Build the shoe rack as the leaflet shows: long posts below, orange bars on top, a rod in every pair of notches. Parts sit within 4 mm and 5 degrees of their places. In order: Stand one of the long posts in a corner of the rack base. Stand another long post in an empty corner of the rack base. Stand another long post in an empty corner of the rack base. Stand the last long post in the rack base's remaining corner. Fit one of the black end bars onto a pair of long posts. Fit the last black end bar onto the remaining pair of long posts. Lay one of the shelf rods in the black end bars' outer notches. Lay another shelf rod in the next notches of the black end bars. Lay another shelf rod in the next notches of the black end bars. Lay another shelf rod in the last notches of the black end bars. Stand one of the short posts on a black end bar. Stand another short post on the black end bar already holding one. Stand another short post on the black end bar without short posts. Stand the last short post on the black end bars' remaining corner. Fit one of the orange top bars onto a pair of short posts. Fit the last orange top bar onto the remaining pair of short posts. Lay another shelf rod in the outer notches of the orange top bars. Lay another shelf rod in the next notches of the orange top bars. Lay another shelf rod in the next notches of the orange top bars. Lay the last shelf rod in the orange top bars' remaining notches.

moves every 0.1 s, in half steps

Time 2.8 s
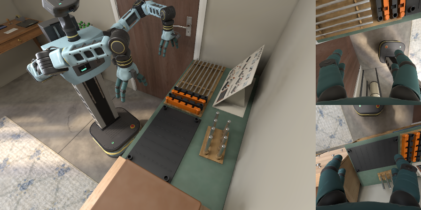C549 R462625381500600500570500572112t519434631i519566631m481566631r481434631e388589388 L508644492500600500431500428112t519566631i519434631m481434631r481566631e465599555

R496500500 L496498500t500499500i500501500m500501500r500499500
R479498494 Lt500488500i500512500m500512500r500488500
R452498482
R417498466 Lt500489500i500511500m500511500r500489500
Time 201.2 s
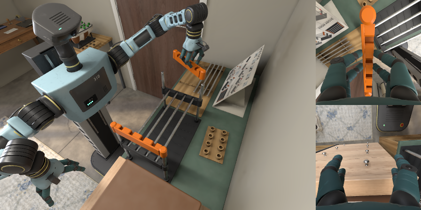C549 R406650293500600500556500583112t519434631i519566631m481566631r481434631e335624289 L533620417500600500415500447017t519515630i519482630m481483631r481516630e495598475

L499494484498450498500
L499494484500450498500
L499494484500450500500e501486486
L499496484500450500500e501484486
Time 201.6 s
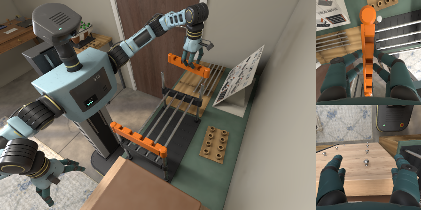C549 R406650293500600500556500583112t519434631i519566631m481566631r481434631e335624289 L533620415500600500431500427017t519515630i519482630m481483631r481516630e495596473

L499496486500454500500
L497496490500468500500
hold
hold
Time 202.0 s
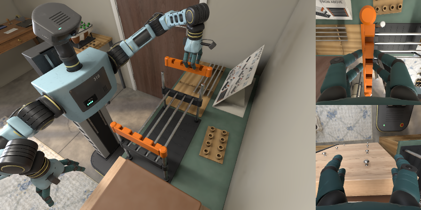C549 R406650293500600500555500583112t519434631i519566631m481566631r481434631e335624289 L533619412500600500448500414017t519515630i519482630m481483631r481516630e495595472

hold
hold
L483502483500500500500
L467506466
L459514457
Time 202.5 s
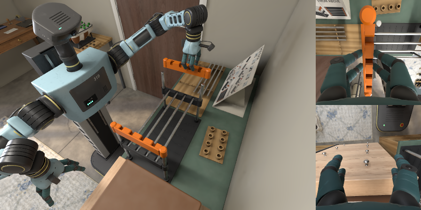C549 R406650293500600500556500583112t519434631i519566631m481566631r481434631e335624289 L530620409500600500448500414017t519515630i519482630m481483631r481516630e495594471

L463522461
L474530476
L487534489
L494540498500498502500
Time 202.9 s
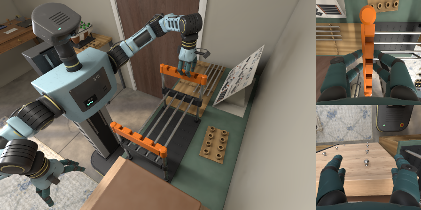C549 R406650293500600500555500583112t519434631i519566631m481566631r481434631e335624289 L526625405500600501448501414017t519515630i519482630m481483631r481516630e496595470

L498542502
L498532502
L498518502500500500500
hold
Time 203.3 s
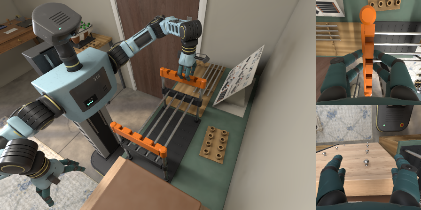C549 R406650293500600500556500583112t519434631i519566631m481566631r481434631e335624289 L526630405499600501449500414017t519515630i519482630m481483631r481516630e497597471

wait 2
Lt500477489i499539473m499540472r499463476
Lt500490497i500519492m500519492r500483493
Lt500501500i500499500m500499500r500501500
Lt500502500i500497500m500497500r500503500
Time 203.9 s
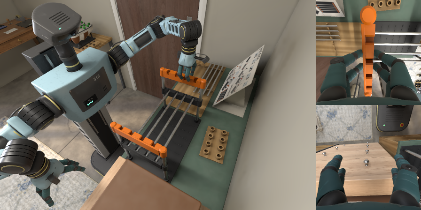C549 R406650293500600500556500583112t519434631i519566631m481566631r481434631e335624289 L526630405499600501449500414019t519517630i519482631m481482631r481517631e497597471

Lt500502500i500497500m500497500
hold
Lr500501500
hold
L498496502
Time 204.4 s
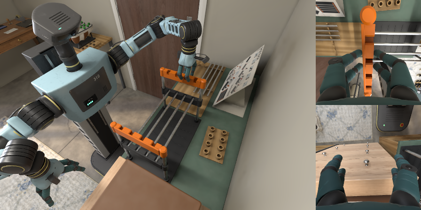C549 R406650293500600500556500583112t519434631i519566631m481566631r481434631e335624289 L526630405500600501449500414024t519519630i519479631m481479631r481519631e497597471

L498476502
L500450504500502500500e495478488
L505432516500510498500e491472491
L510430531502522496500t500502500m500499500r500502500
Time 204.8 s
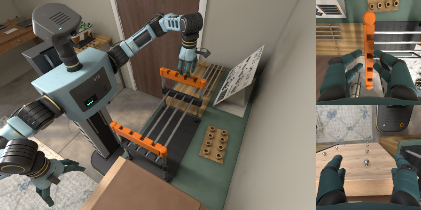C549 R406650293500600500556500583112t519434631i519566631m481566631r481434631e335624289 L526624405500600501448500415024t519519630i519479631m481479631r481520631e496595470

L518456549502534494500i500499500
L523490560501544492500t500503500r500502500
L527524568501548492500
L527542570503548490500m500499500
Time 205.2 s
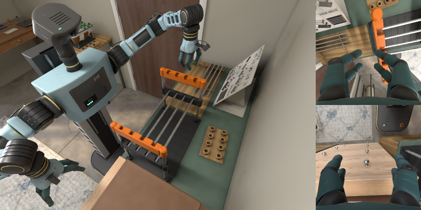C549 R406650293500600500556500583112t519434631i519566631m481566631r481434631e335624289 L531621416504600501428504431028t519522630i519478631m481478631r481522631e494596475

L527548570503548490500r500501500
L525550568503548490500
L525552568503548492500
L525552568503548492500
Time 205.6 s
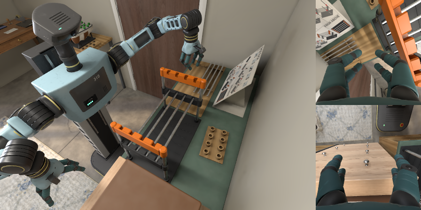C549 R406650293500600500556500583112t519434631i519566631m481566631r481434631e335624289 L535630427510599500412509454028t519522630i519478631m481477631r481522631e491604484

L527552568503548492500
L527552568503548492500
L527552568501548492500
L525552568501548492500
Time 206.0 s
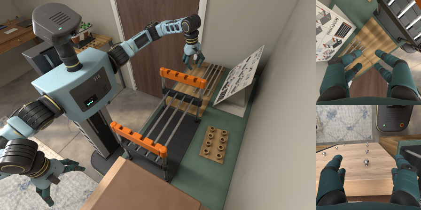C549 R406650293500600500556500583112t519434631i519566631m481566631r481434631e335624289 L540638437514599498404513477028t519522630i519478631m481477631r481522631e487612492

L525552568501548490500
L525554568503548490500
L525560568503548490500
L527566568503548490500
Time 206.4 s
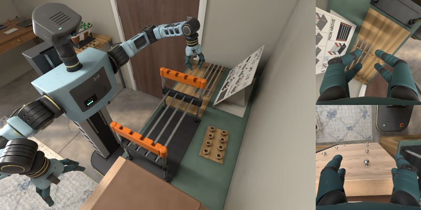C549 R406650293500600500556500583112t519434631i519566631m481566631r481434631e335624289 L545648449518598494402519508028t519522630i519478631m481477631r481522631e481619498

L527576568503548492500
L527588568503548492500e462540523
L525604564503546492500
L523616560501542492500
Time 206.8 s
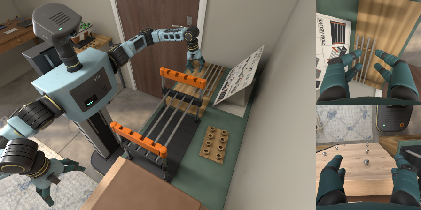C549 R406650293500600500556500583112t519434631i519566631m481566631r481434631e335624289 L550661459520597490408522531028t519522630i519478631m481477631r481523631e475625503

L518626551501536492500
L513632541502528494500
L508626527502518494500
L503614516500510496500
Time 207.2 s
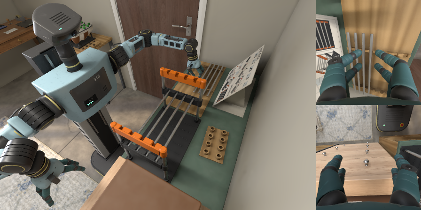C549 R406649293500600500556500583112t519434631i519566631m481566631r481434631e335624289 L553685467521597487416525548028t519522630i519478631m481477631r481523631e471628505

L501580508
L498544502500502498500
hold
hold
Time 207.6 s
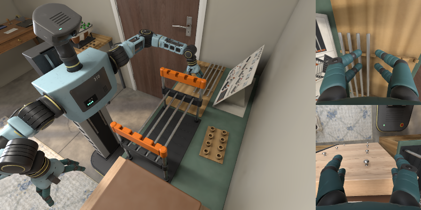C549 R406650293500600500556500583112t519434631i519566631m481566631r481434631e335624289 L553693467522597487417526550028t519522630i519478631m481477631r481523631e471628504

L498498500
hold
L500500502t500496500i500504500m500504500r500496500
L502504504
L507510508m500504500
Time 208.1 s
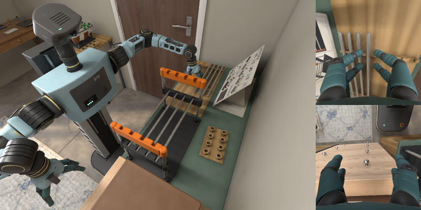C549 R406650293500600500556500583112t519434631i519566631m481566631r481434631e335624289 L553694468522597487417526549022t519519630i519481631m481480631r481520631e471628504

L509514509t500498500i500505499m500505499r500495499
L511520511i500501500m500501500r500499500
L511524507t500496499i500506498m500506498r500494498
L510530503t500500501i500499501m500499501r500501501
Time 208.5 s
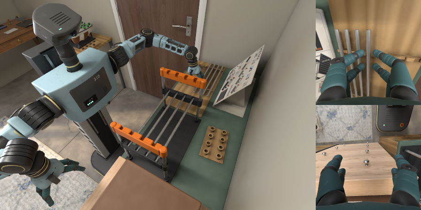C549 R406650293500600500555500583112t519434631i519566631m481566631r481434631e335624289 L555697469522597487417526549015t519516630i519485630m481484630r481516630e473627503

L510534499t500501501
L508538497
L508538495
L506534498
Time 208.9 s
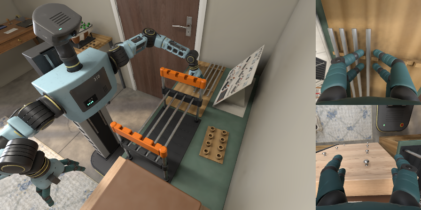C549 R406650293500600500556500583112t519434631i519566631m481566631r481434631e335624289 L557703469522597487417525549019t519518631i519483631m481482631r481518631e477626501

hold
L500508500
hold
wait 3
Lt500496500i500504500m500504500r500496500
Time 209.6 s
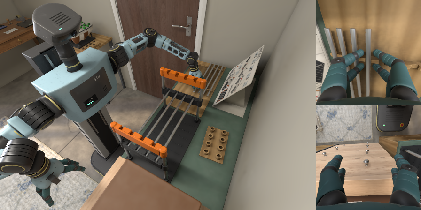C549 R406650293500600500556500583112t519434631i519566631m481566631r481434631e335624289 L557706469522597487417526549019t519518631i519483631m481482631r481518631e478626500

Lt500495500i500505500m500506500r500495500
Lt500495500i500505500r500495500
Lt500495500i500505500m500506500r500495500
Lt500495500i500505500m500506500r500495500
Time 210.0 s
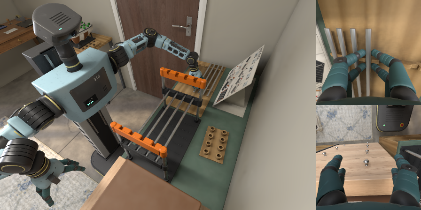C549 R406650293500600500556500583112t519434631i519566631m481566631r481434631e335624289 L557706469522597487417526549010t519513631i519487631m481487632r481513631e478626500

Lt500498499i500502499m500503499r500498499
Lt500493496i500511495m500511494r500490495
Lt500488494i500519490m500520490r500482491
Lt500485493i500523488m500523488r500478489
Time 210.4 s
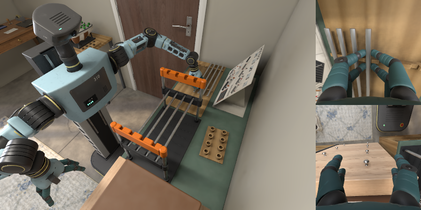C549 R406650293500600500556500583112t519434631i519566631m481566631r481434631e335624289 L558706469522597487417526549007t519511631i519488631m481488631r481511631e478626500

hold
hold
L498472500
L498442500
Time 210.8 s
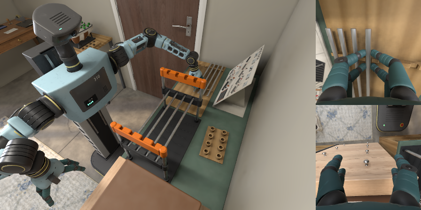C549 R406650293500600500556500583112t519434631i519566631m481566631r481434631e335624289 L558704468522597487417526549006t519511630i519489631m481489631r481511631e478626501

L498402500
L498376500
L498360500
L498354498
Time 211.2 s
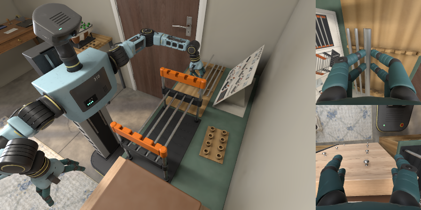C549 R406649293500600500556500583112t519434631i519566631m481566631r481434631e335624289 L557687468523596487417526549006t519511630i519489631m481489631r481511631e474626503

L496354496
L493354490
L488354481
L484356469
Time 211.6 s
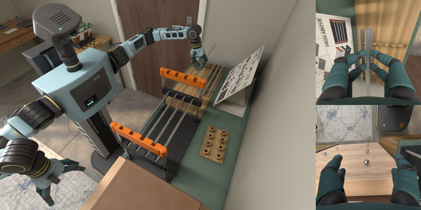C549 R406650293500600500556500583112t519434631i519566631m481566631r481434631e335624289 L557660467523596486417526549006t519511630i519489631m481489631r481511631e475624503

L476362454
L471368440
L464380425
L459392411
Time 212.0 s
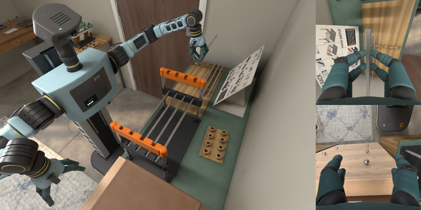C549 R406650293500600500556500583112t519434631i519566631m481566631r481434631e335624289 L552639457523597487417526549006t519511630i519489631m481489631r481511631e480620499

L452406399
L447420388
L443436380
L440450374e535456457
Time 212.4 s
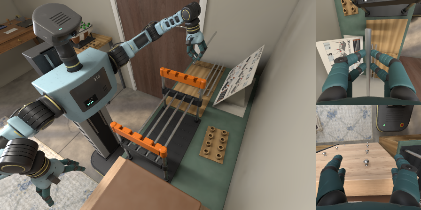C549 R406650293500600500556500583112t519434631i519566631m481566631r481434631e335624289 L544626438523597487417526549006t519511630i519489631m481489631r481511631e486614493

L438462370498500502500e534452451
L438472368
L436478369
L436482367
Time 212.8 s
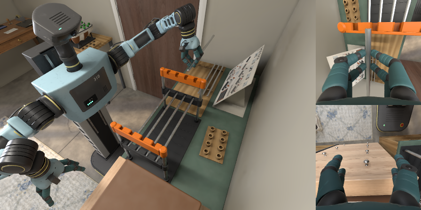C549 R406650293500600500556500583112t519434631i519566631m481566631r481434631e335624289 L535622419522597487417526549006t519511630i519489631m481489631r481511631e491606485

L436484367
L436484367e530450417
L436484367
L436484367
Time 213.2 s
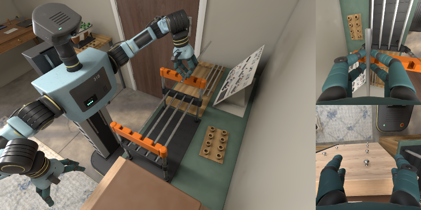C549 R406650293500600500556500583112t519434631i519566631m481566631r481434631e335624289 L525619397522597487417525549006t519511630i519489631m481489631r481511631e497598472

L436484369
L438484368e507456389
L438484368e499456386
L437484366e491460380
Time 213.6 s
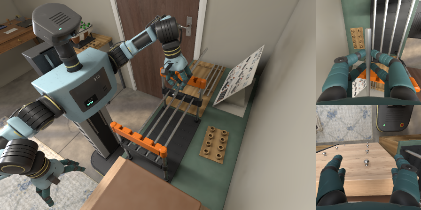C549 R406650293500600500556500583112t519434631i519566631m481566631r481434631e335624289 L514616373521597487416525549006t519511630i519489631m481489631r481511631e499591454

L436484367e482464377
L436484367
L436484369t500487495m500523488
L436486371
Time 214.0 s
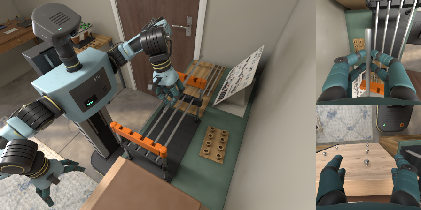C549 R406650293500600500556500583112t519434631i519566631m481566631r481434631e335624289 L504614350521597487416525549006t519511630i519489631m481489631r481511631e495585433

L438494370
L440506376e439498382
L452536403e457510413
L467558436e480518449
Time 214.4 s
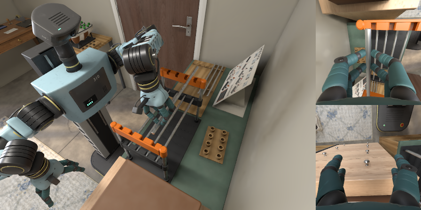C549 R405650292500600500556500583112t519434631i519566631m481566631r481434631e335624289 L495616331521597487416525549006t519511631i519489631m481489631r481511631e486585413

L484554469
hold
L498512498
L498502502498500500500
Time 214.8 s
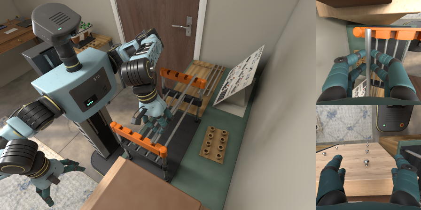C549 R406650293500600500555500583112t519434631i519566631m481566631r481434631e335624289 L494622328521597487417525549006t519511631i519489631m481489631r481511631e486587410

hold
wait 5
L500498504
hold
hold
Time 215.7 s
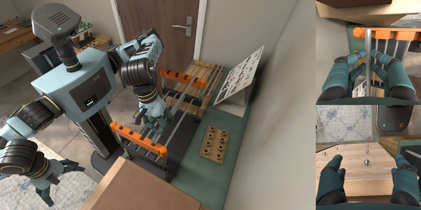C549 R406650293500600500556500583112t519434631i519566631m481566631r481434631e335624289 L494622328521597486417525549006t519511631i519489631m481489631r481511631e486587410

L501508508
L501516510500502498500
L501520510
L501518508
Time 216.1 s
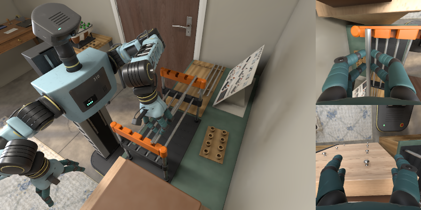C549 R406650293500600500556500583112t519434631i519566631m481566631r481434631e335624289 L494624329522597486417526549006t519511631i519489631m481489631r481511631e488588412

L500516506500500500500
L503514508
L502514506
L500516506502500500500
